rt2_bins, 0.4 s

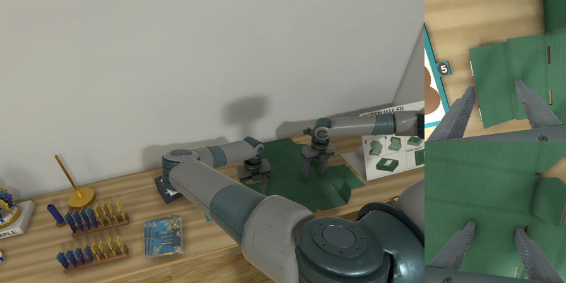R 658 -155 795, 0 0 -100, 0 -100 0, 70. L 618 142 808, 0 -7 -100, 0 -100 7, 70. Base. Camera -53 408 1645, 79 -12 -60, -22 -97 -8

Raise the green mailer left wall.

0 128 128 128 128 128 128 115 128 100 145 128 128 128 116 128 128 128
